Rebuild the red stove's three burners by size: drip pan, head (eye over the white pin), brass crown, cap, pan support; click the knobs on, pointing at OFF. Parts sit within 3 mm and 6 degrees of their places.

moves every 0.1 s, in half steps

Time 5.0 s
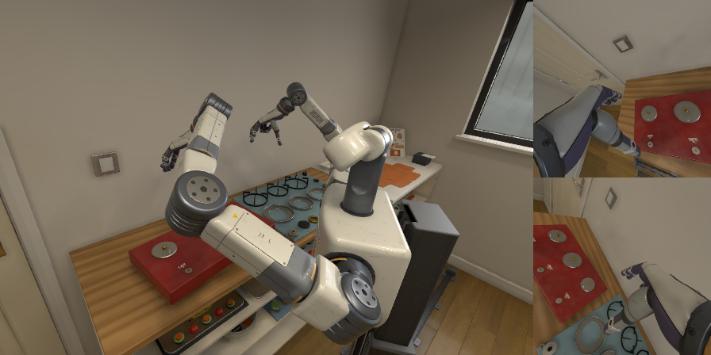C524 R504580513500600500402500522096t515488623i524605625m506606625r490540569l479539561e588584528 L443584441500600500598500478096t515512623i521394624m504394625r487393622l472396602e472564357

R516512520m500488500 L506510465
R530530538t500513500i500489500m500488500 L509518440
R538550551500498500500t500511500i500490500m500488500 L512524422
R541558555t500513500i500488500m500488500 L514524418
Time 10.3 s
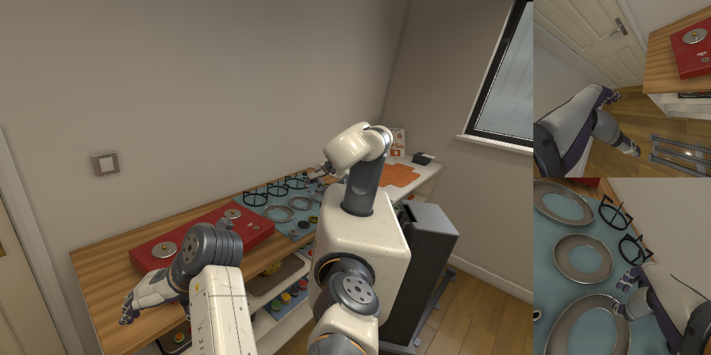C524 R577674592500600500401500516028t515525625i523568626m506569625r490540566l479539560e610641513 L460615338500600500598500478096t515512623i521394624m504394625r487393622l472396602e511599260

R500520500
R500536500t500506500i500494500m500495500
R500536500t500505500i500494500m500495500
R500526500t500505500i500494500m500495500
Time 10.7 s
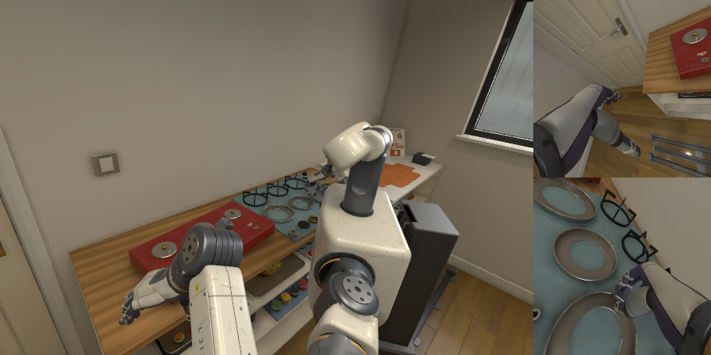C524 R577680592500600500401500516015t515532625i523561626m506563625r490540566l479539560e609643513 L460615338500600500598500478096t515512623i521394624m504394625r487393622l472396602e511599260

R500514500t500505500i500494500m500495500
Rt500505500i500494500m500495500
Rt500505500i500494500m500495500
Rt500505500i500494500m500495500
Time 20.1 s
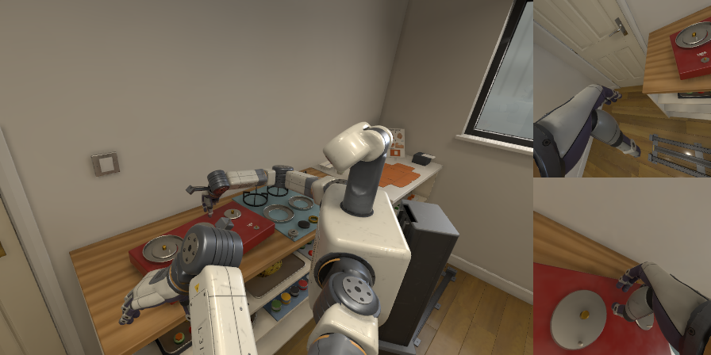C524 R448657495499600502454498589029t515525624i524568626m507569625r490540566l478539559e527621520 L460615338500600500598500478096t515512623i521394624m504394625r487393622l472396602e511599260

R581500574499484498500e614474558
R582500575499484498500
R581500574499486498500
R581500574499486498500
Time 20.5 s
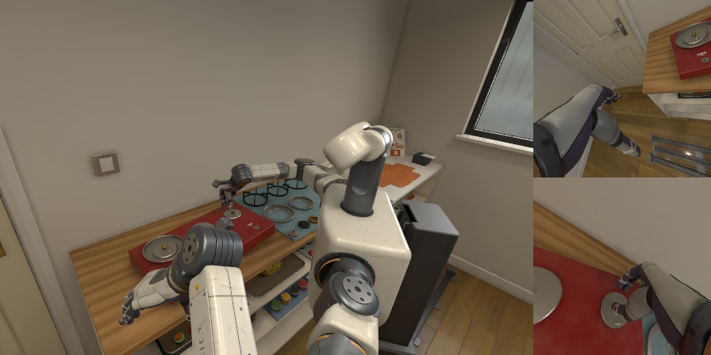C524 R466657511500600501444499583029t515525624i524568626m507569625r490540566l478539560e553616531 L460615338500600500598500478096t515512623i521394624m504394625r487393622l472396602e511599260

R581500574500484500500
R582500575500484500500
R582500575499484498500
R582498575497486500500
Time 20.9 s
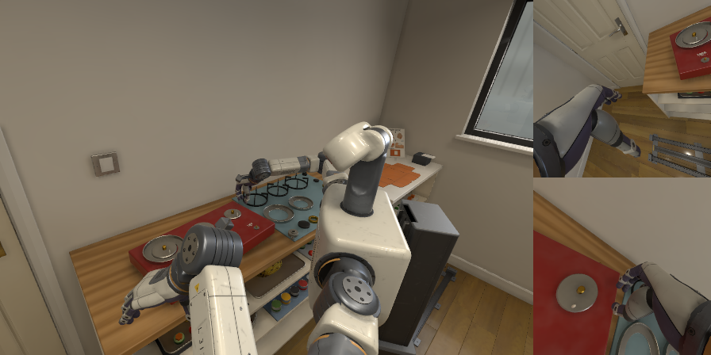C524 R483657527500600501435499576029t515525624i524568626m507569625r490540566l478539560e580606532 L460615338500600500598500478096t515512623i521394624m504394625r487393622l472396602e511599260

R582500575498486501500
R581502574500486500500
R578512573500484500500e588460466
R575528569500486500500
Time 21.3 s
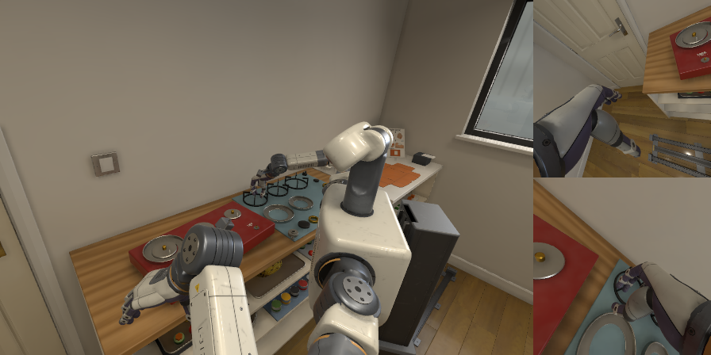C524 R501658542500600500427500568029t515525624i524568626m507569625r490540566l478539560e601595526 L460615338500600500598500478096t515512623i521394624m504394625r487393622l472396602e511599260

R561552559500488500500
R545572541499492498500
R525570521
R509554508500498500500
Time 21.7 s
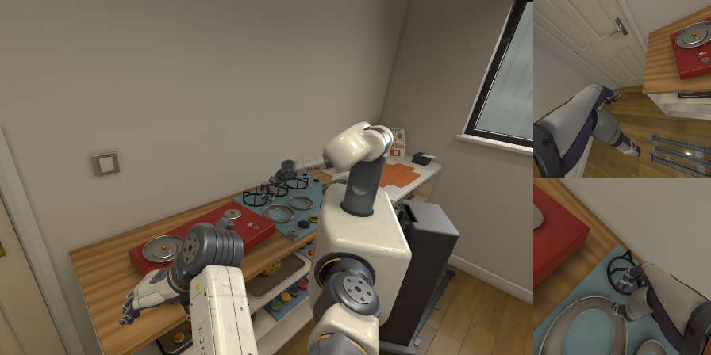C524 R511671551500600500423501564029t515525624i524568626m507569625r490540566l478539560e606592524 L460615338500600500598500478096t515512623i521394624m504394625r487393622l472396602e511599260

R501528502
hold
hold
hold
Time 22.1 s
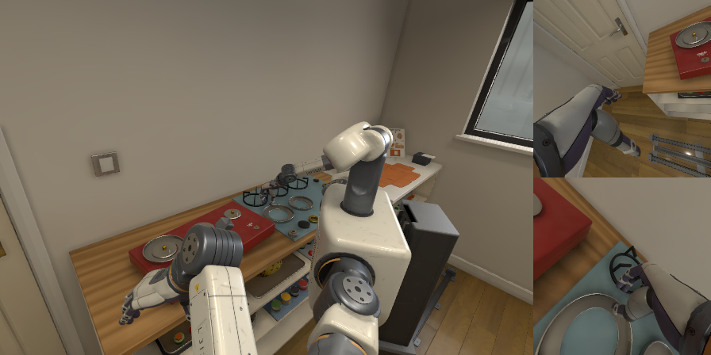C524 R511675552500600500423500563029t515525624i524568626m507569625r490540566l478539560e605593524 L460615338500600500598500478096t515512623i521394624m504394625r487393622l472396602e511599260

R499518498t500505500i500494500m500496501
R499534498
R502536499t500505500i500494500m500496500
R500526500t500505500i500494500m500494500
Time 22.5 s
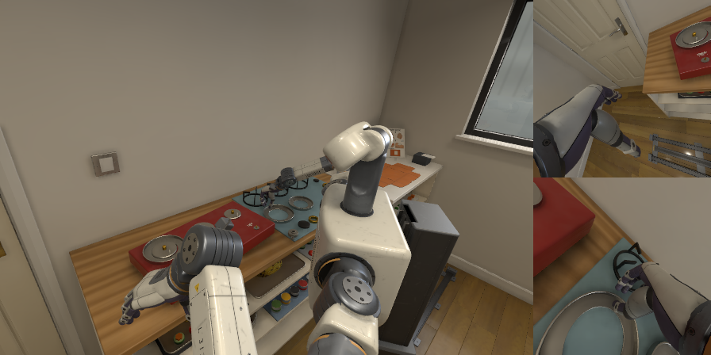C524 R511680551500600500423500563019t515530624i524563626m507565626r490540566l478539560e604594525 L460615338500600500598500478096t515512623i521394624m504394625r487393622l472396602e511599260

R500512500t500504500i500494500m500494500
Rt500504500i500494500
Rt500505500i500493500m500494500
R500502500t500505500i500493500m500494500
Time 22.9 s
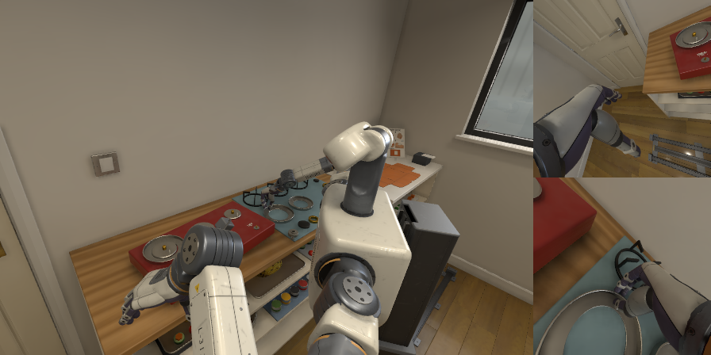C524 R511681551500600500423500563009t515534625i524556626m507559626r490540566l478539560e603594525 L460615338500600500598500478096t515512623i521394624m504394625r487393622l472396602e511599260

Rt500505500i500495500m500494500
Rt500506500i499498499m500494500
Rt500505500i499500499m499499500
Rt500503499i499498499m499498499
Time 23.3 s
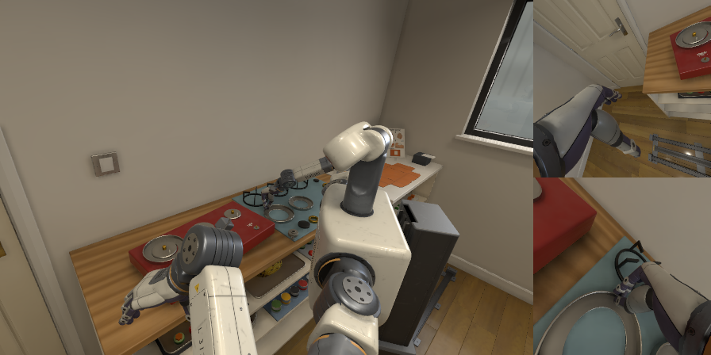C524 R511681551500600500423500563000t515538625i524552626m507553626r490540566l478539560e603594525 L460615338500600500598500478096t515512623i521394624m504394625r487393622l472396602e511599260

Rt503525489i496485494m498488493r500501498l501500498
Rt507544471i493474487m498477485r500500497
R500498500t511555454i490467480m498472479l501500497
R500482500i491468480r500500497l501500497
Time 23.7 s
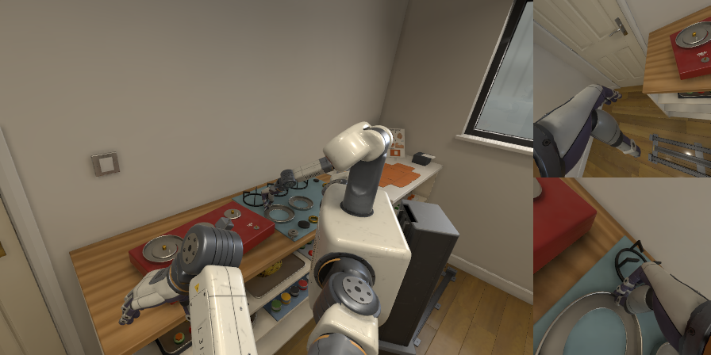C524 R511681551500600500423500563000t515540624i523550626m506551625r490540564l479539558e603594525 L460615338500600500598500478096t515512623i521394624m504394625r487393622l472396602e511599260

R497458500r500500497
R491432495500504500500i489470481l500500498
R480412485500506500500r500500497l500500498e515500493
R464412470500510500500e497510502
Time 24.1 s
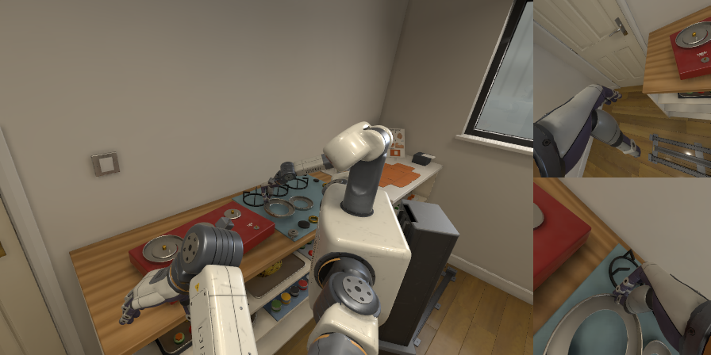C524 R509669550500600500424500565000t515539624i524548625m506551625r491540561l479539555e606593524 L460615338500600500598500478096t515512623i521394624m504394625r487393622l472396602e511599260

R448424460500516500500i489471482r500500497l500501498
R431448448499522498500
R420466441497526500500
R416482436497526500500r499501498l500501498
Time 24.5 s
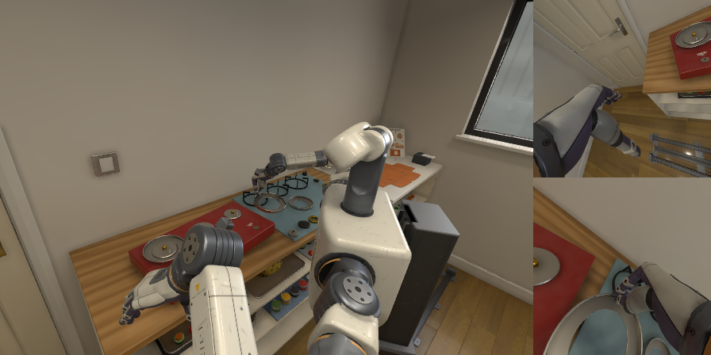C524 R496657540500600499435500576000t515539624i524549625m506551625r491540558l479540553e595599529 L460615338500600500598500478096t515512623i521394624m504394625r487393622l472396602e511599260

R415488434499528498500
R415490434499528498500
R416490436499526498500t511555454r500502499l500501499
R417492433499526498500e367542496
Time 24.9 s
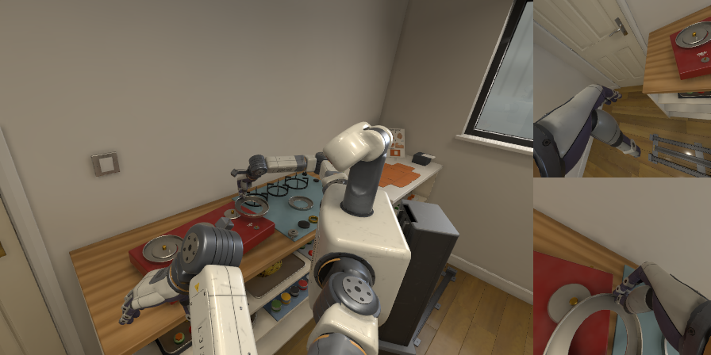C524 R478654526500600498451501587000t515539624i524549625m506551625r490541556l478541551e570610533 L460615338500600500598500478096t515512623i521394624m504394625r487393622l472396602e511599260

R417490433499528498500
R415490434499528498500
R415490434499526498500
R418492435499526498500
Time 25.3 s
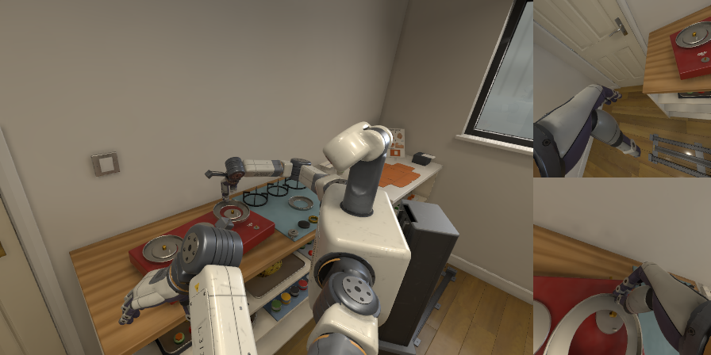C524 R460652512500600497469502595000t515539624i524549625m506551625r490542556l478542551e541617528 L460615338500600500598500478096t515512623i521394624m504394625r487393622l472396602e511599260

R421494435499526498500e383500445
R430500443499524498500e405478450
R439504451499520498500e424470455
R458514467500514500500e448474467
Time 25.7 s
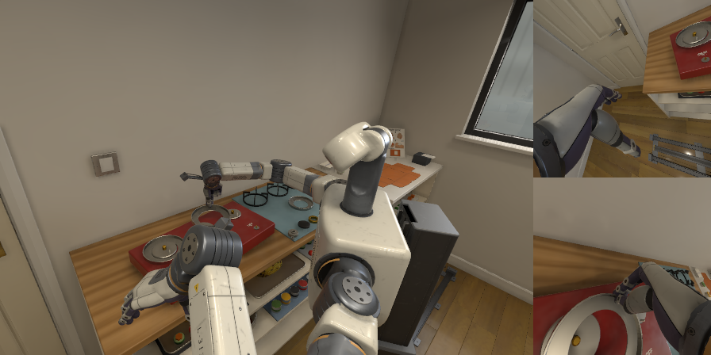C524 R445652500501600497486503599000t515539624i524549625m506551625r490542556l478542551e520614517 L460615338500600500598500478096t515512623i521394624m504394625r487393622l472396602e511599260

R474524480498508501500e472484481
R488526491e488496491
R497520500
R501516502
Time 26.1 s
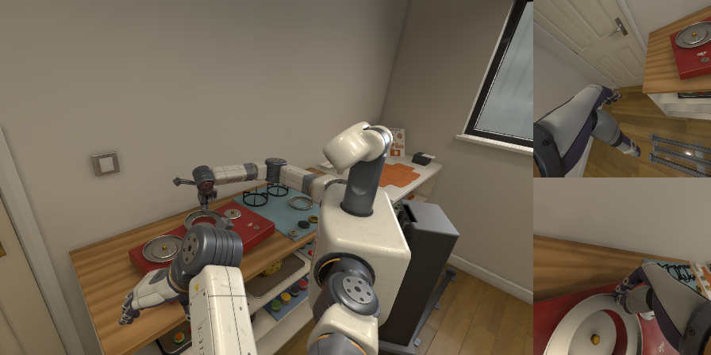C524 R441657497500600497490503599000t515539624i524549625m506551625r490542556l478542551e516613514 L460615338500600500598500478096t515512623i521394624m504394625r487393622l472396602e511599260

R501514502m497474481r500501500
R500508500
hold
hold
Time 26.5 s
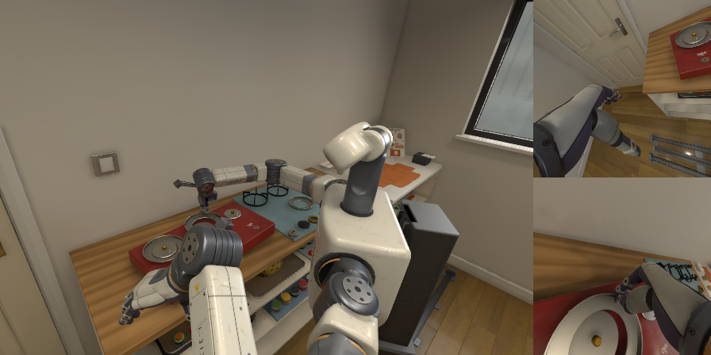C524 R441659497500600496490504599000t515539624i524549625m506551625r490543556l478542551e516614514 L460615338500600500598500478096t515512623i521394624m504394625r487393622l472396602e511599260

R492502499496500498500
R486506498493500495500
R489512499
R494518499
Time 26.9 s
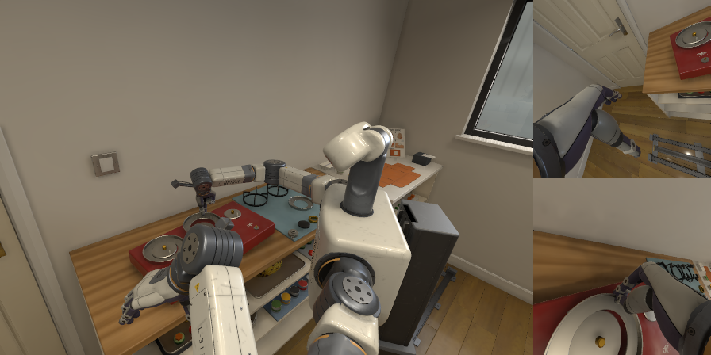C524 R439660497502600494490506599000t515539624i524549625m506551625r490543556l478542551e515614513 L460615338500600500598500478096t515512623i521394624m504394625r487393622l472396602e511599260

R500520500
R500520500
R500518500
R500516500
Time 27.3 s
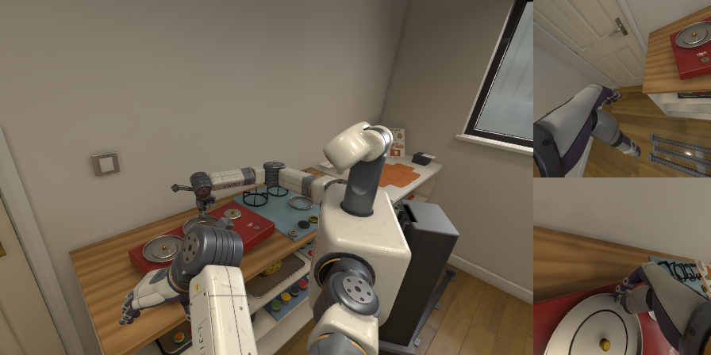C524 R439665497502600494490506599000t515539624i524549625m506551625r490543556l478542551e515616513 L460615338500600500598500478096t515512623i521394624m504394625r487393622l472396602e511599260

R500510500
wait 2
Rt508547469i492477488m498480487
R500498500t502518493i497492497m499493496
Rt500499500i500501500m500501500
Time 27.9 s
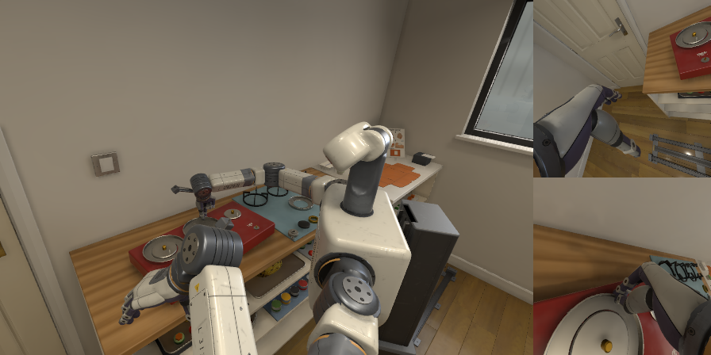C524 R439666497502600494490507599000t515539624i524549625m506551625r490543556l478542551e515617513 L460615338500600500598500478096t515512623i521394624m504394625r487393622l472396602e511599260

R501496502t500497500i500503501m500503500
R507480505t500496499i500505500m500505500
R517464512500496500500t500487499i500521500m500517500r500498503l500498504
R542462533501490502500t501486499i501524499m500515500r500498506l500499503
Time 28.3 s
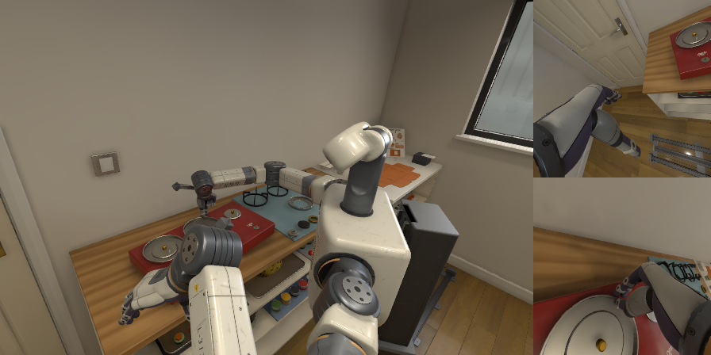C524 R440662498502600494489506599008t514533624i524554627m506558625r490543556l478541551e517616514 L460615338500600500598500478096t515512623i521394624m504394625r487393622l472396602e511599260

R569472555501486502500t500491500i500519499r500499504l501498506e583480560
R586486567501482502500t500498500i500505499r500499503l500499503e605480565
R590498569500480500500i500497500r500500502l500500503
R590506569500482500500i500496500l500500502
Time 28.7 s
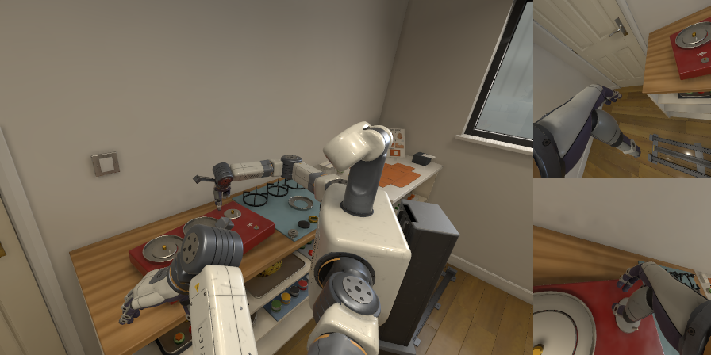C524 R457659511502600495477505597030t515524624i524570625m506569625r490541562l478540556e537612527 L460615338500600500598500478096t515512623i521394624m504394625r487393622l472396602e511599260

R589508570501482502500r500500502
R590508572501480502500r500500502l501500502
R590506569501480502500
R591506571500482500500r500500502l500500501
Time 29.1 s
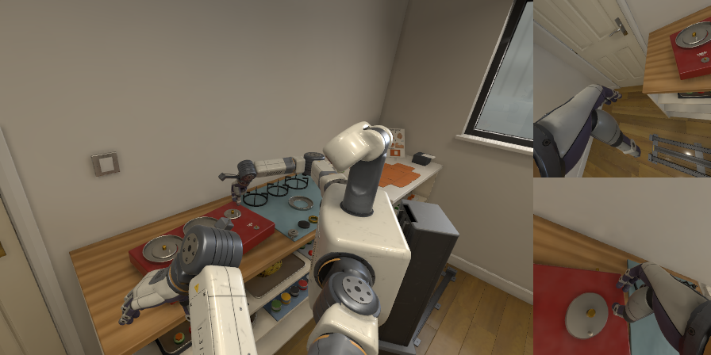C524 R476660526501600496463504593029t515525624i524568626m506569625r490541564l479540559e564609533 L460615338500600500598500478096t515512623i521394624m504394625r487393622l472396602e511599260

R590508572500482500500l500499501
R589508570501482502500
R590506569501480502500r500499501
R591506571501480502500e612472470
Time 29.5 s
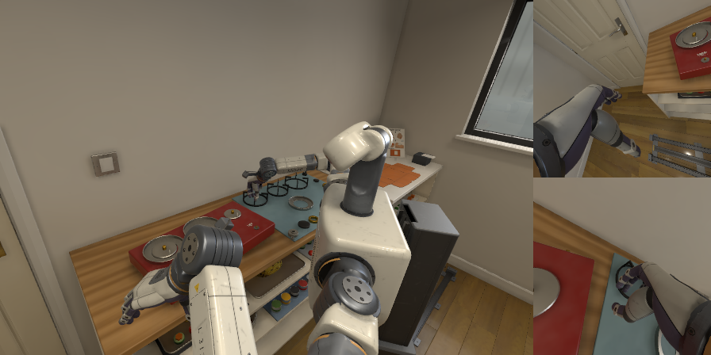C524 R495662541501600497451503587029t515525624i524568626m506569625r490541565l479539560e590603530 L460615338500600500598500478096t515512623i521394624m504394625r487393622l472396602e511599260

R590508572501482502500
R590508572501482502500
R591508571503480500500
R590506572503482500500
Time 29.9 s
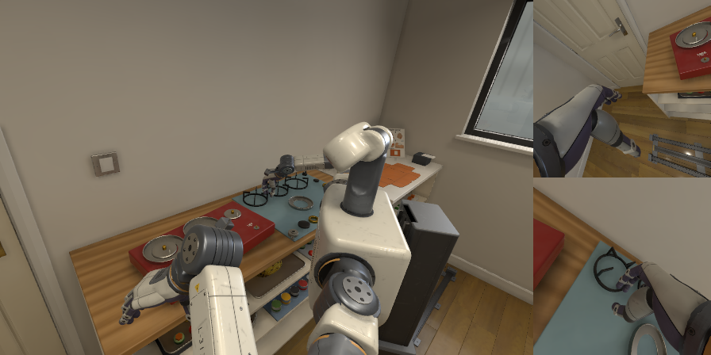C524 R515663556501600498439502579029t515525624i524568626m506569625r490540566l479539560e610597522 L460615338500600500598500478096t515512623i521394624m504394625r487393622l472396602e511599260

R590506572501482502500e557482463
R589508570501480502500e550492466
R589512570503480500500
R586524567502482499500
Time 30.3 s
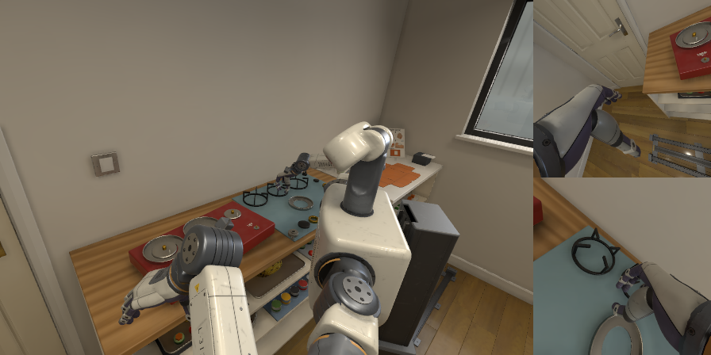C524 R534665571500600499429500570029t515525624i524568626m506569625r490540566l479539560e620594515 L460615338500600500598500478096t515512623i521394624m504394625r487393622l472396602e511599260

R576534560502484499500
R549540540501488502500
R526542520
R509530505
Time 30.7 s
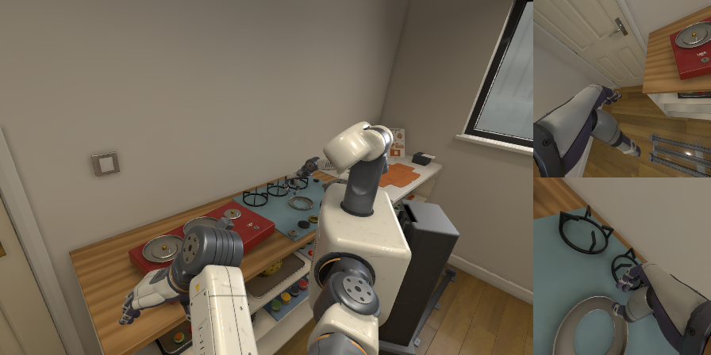C524 R545673580499600500423500564029t515525624i524568626m506569625r490540566l479539560e622597514 L460615338500600500598500478096t515512623i521394624m504394625r487393622l472396602e511599260

R500510500502498499500
R499500498
hold
R500502500t500504501i500494500m500496501
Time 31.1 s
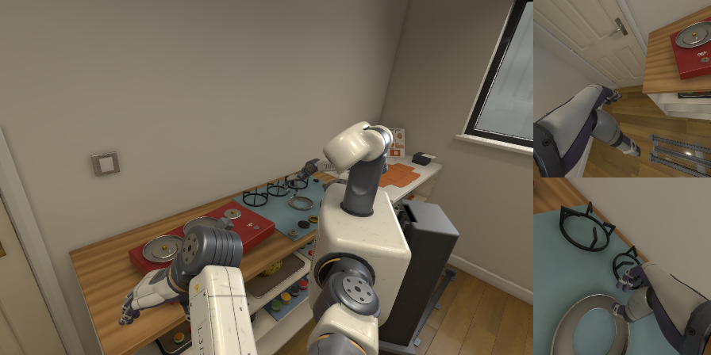C524 R546674580500600500422500563029t515525624i524568626m506569625r490540566l479539560e622597514 L460615338500600500598500478096t515512623i521394624m504394625r487393622l472396602e511599260

R500518500
R499536498i500494499m500495500
R499536498t500505500i500494500m500494500
R498526501t500506500i500495500m500494500
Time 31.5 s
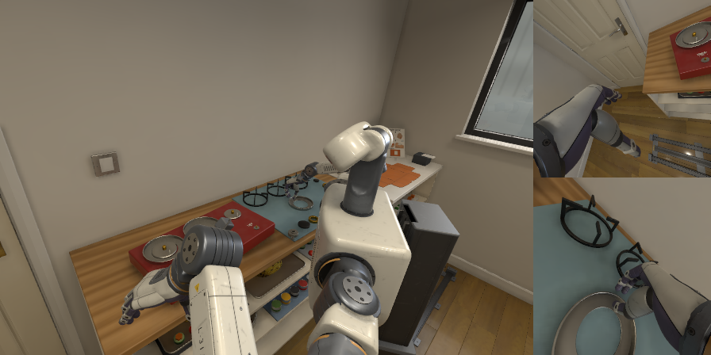C524 R545680580500600500422500563018t515529625i524561625m506563625r490540566l479539560e620598515 L460615338500600500598500478096t515512623i521394624m504394625r487393622l472396602e511599260

R500514500t500506500i500496500m500495500
Rt500506500i500494500m500494500
Rt500507500i500495500m500494500
Rt500507500i500495500m500494500
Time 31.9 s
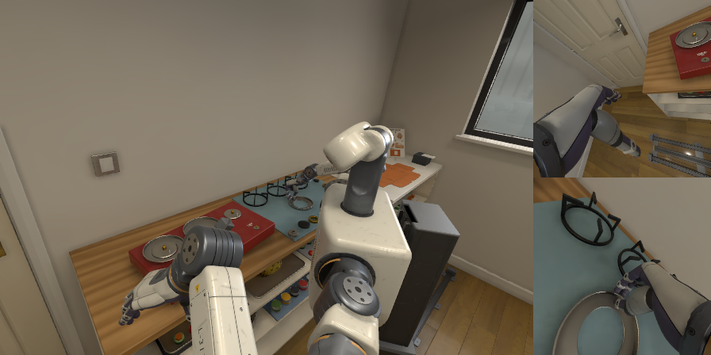C524 R545681580500600500423500563007t515535625i524556626m506557626r490540566l479539560e620598516 L460615338500600500598500478096t515512623i521394624m504394625r487393622l472396602e511599260

Rt500507499i499499499m500494499
Rt501513496i498493498m500494497
Rt505534482i495482492m499484490r500501498l501501498
Rt509549462i493472484m497475481r500500497l501500497
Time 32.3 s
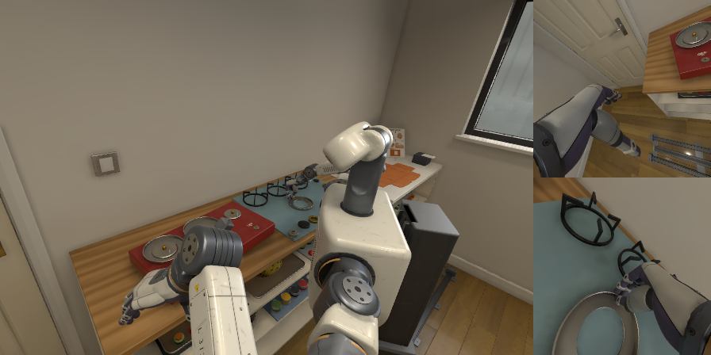C524 R545682580500600500422500563000t515541624i525553626m506553625r490540566l479539559e620598516 L460615338500600500598500478096t515512623i521394624m504394625r487393622l472396602e511599260

Rt511552456i491470481m498472479
Rt511552456m499471479r500500497l500500497
R500498500i490470481r500500497
R491484495499502498500t512551457l501500498e502498499
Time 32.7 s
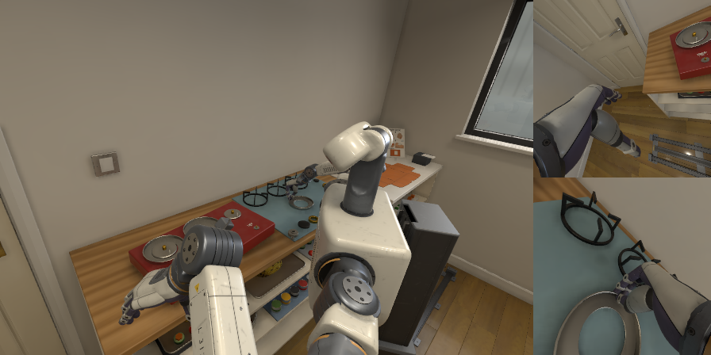C524 R545682580500600500423500563000t514543623i524552625m506553625r491540562l479539556e620598516 L460615338500600500598500478096t515512623i521394624m504394625r487393622l472396602e511599260

R480470488499508498500i491469481r500500497l501501498e499486498
R458460469500518500500e497480500
R438458450499526498500r499500497l500500498
R421458442500532500500i491469480r499501498l500500498
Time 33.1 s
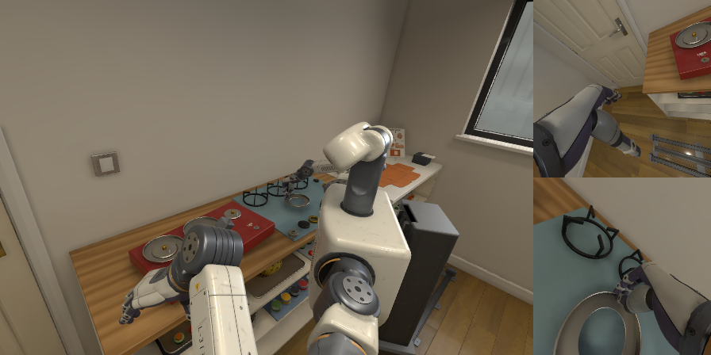C524 R537674574501600500430501572000t514543623i524552626m506553625r491540559l479540554e619595516 L460615338500600500598500478096t515512623i521394624m504394625r487393622l472396602e511599260

R417468440498534501500
R415468440498536501500
R415468440497536500500r500501499l500501499
R415468440499536498500
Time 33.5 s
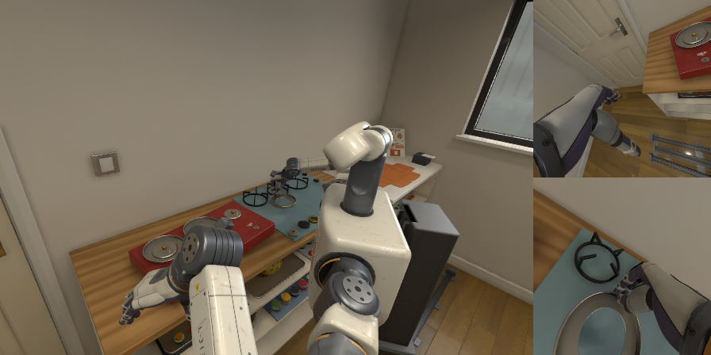C524 R520667561500600499450501587000t514543623i524552625m506553625r490541557l479540552e611597522 L460615338500600500598500478096t515512623i521394624m504394625r487393622l472396602e511599260

R416468439499536498500
R415468437497536500500r500501499l500501499
R415470437497536500500
R416470439499536498500
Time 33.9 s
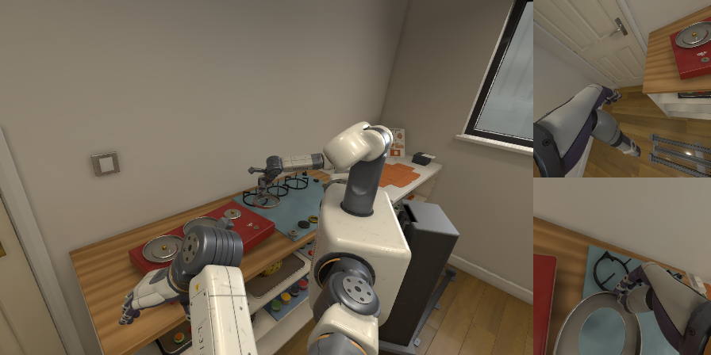C524 R501661548500600498474502597000t514543623i524552625m506553625r490542556l478542551e591603530 L460615338500600500598500478096t515512623i521394624m504394625r487393622l472396602e511599260

R417470440499536498500
R416470439499536498500
R420472441499534498500e372514502
R425478444499530498500
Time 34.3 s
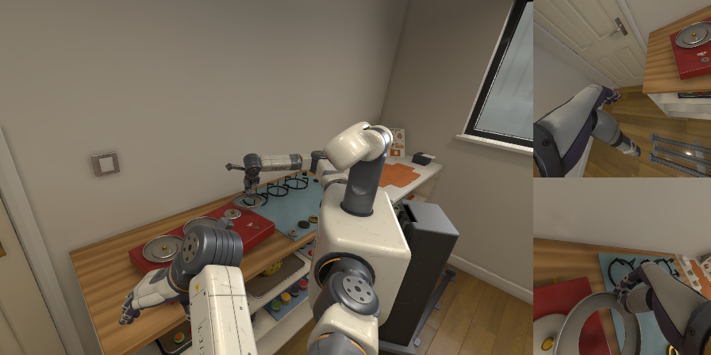C524 R484655535499600498500502600000t514543623i524552625m506553625r490542556l478542551e565608533 L460615338500600500598500478096t515512623i521394624m504394625r487393622l472396602e511599260

R437486453499526498500
R456504466499520498500
R471518480497514500500
R487524490t512551458i491468479r500501500
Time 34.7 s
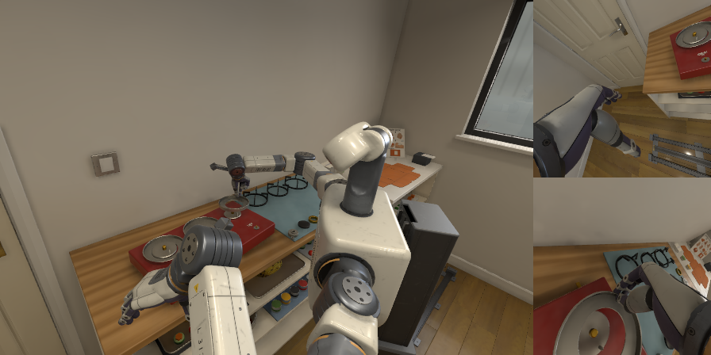C524 R473655528500600497516503599000t514543623i524552625m506553625r490542556l478542551e548610530 L460615338500600500598500478096t515512623i521394624m504394625r487393622l472396602e511599260

R498522497
R503518500
R501514502
R500508500
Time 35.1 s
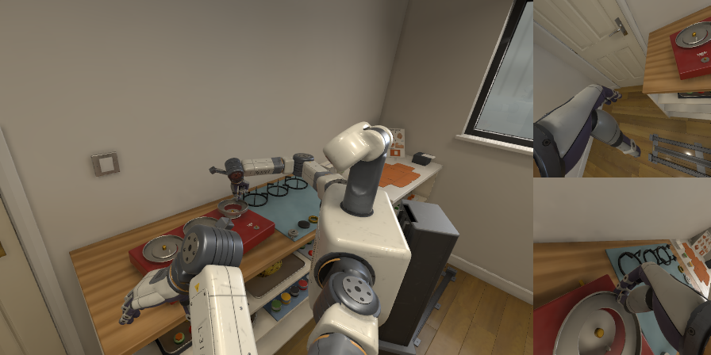C524 R473659527500600496516504599000t514542623i524552625m506553625r490543556l478542551e548611530 L460615338500600500598500478096t515512623i521394624m504394625r487393622l472396602e511599260

hold
hold
hold
R499502498510500500500
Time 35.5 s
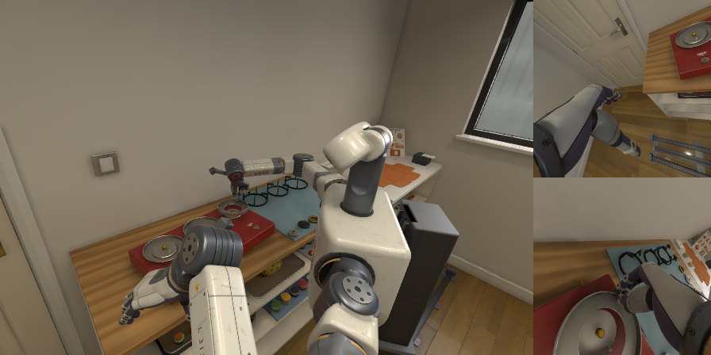C524 R473659527500600497516503599000t514542623i524552625m506553625r490543556l478542551e548611530 L460615338500600500598500478096t515512623i521394624m504394625r487393622l472396602e511599260

R498506497518500501500
R498512494514500502500
R500518497506500501500
R500522500
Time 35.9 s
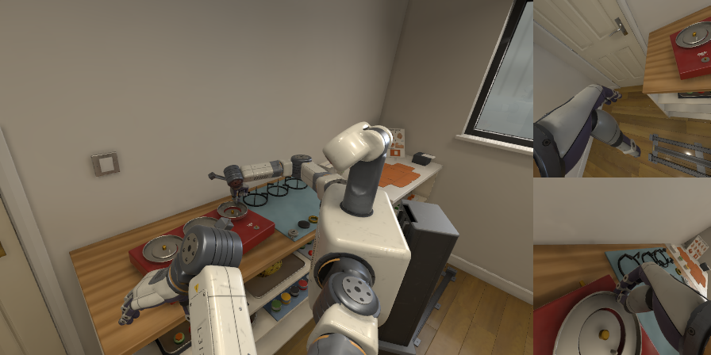C524 R473662527499600506516494598000t514542623i524552625m506553625r490543556l478542551e546613530 L460615338500600500598500478096t515512623i521394624m504394625r487393622l472396602e511599260

R501522502
R500520500
R500516500
R500510500
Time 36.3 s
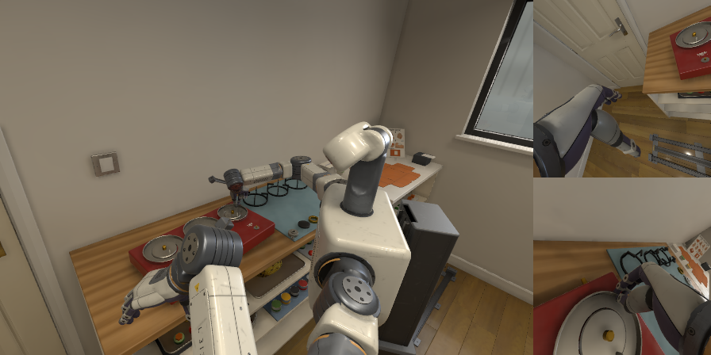C524 R472666527499600506516494599000t514542623i524552625m506553625r490543556l478542551e546614529 L460615338500600500598500478096t515512623i521394624m504394625r487393622l472396602e511599260

Rt512551459i490467478
R500502500
hold
Rt508542473i492475485m498478486
